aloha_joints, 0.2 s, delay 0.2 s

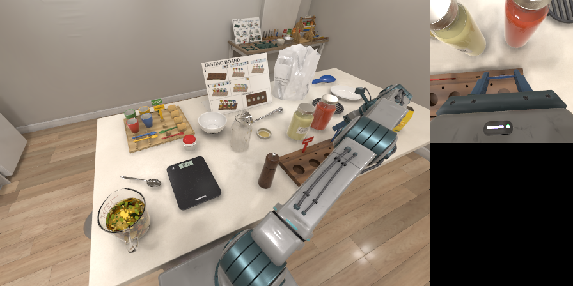R joints 77 59 10 41 18 72 -76, 360 -667 122, 45 0 -89, -1 -100 0, 55. Torso joints 537. Base. Head -24 44. Camera -1 116 642, 66 -29 -69, -41 -91 0
[1.337, 1.024, 0.168, 0.722, 0.313, 1.264, -1.327, 0.50, 0.537, 0.000, 0.000, 0.000, -0.418, 0.767]

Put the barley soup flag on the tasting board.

[1.336, 1.027, 0.167, 0.739, 0.315, 1.242, -1.328, 0.41, 0.537, 0.000, 0.000, 0.000, -0.417, 0.767]
